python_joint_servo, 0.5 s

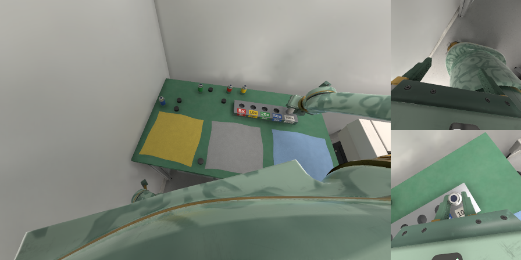R joints 19 87 -49 104 46 -54 -74, 407 -585 840, 43 -39 -82, -68 -74 0, 27. L joints -21 1 -12 91 15 -75 35, 178 182 560, 0 1 -100, 0 -100 -1, 110. Torso joints 334. Base. Camera 131 -16 1351, 46 -12 -88, -24 -97 0
right.servo_j([0.335, 1.524, -0.862, 1.808, 0.803, -0.939, -1.299])
right.gripper.move(0.027)
left.servo_j([-0.365, 0.025, -0.218, 1.581, 0.267, -1.300, 0.610])
left.gripper.move(0.110)
torso.move(0.334)
base.move(0.000, 0.000, 0.000)

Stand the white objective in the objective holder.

right.servo_j([0.326, 1.492, -0.868, 1.782, 0.768, -0.931, -1.290])
right.gripper.move(0.019)
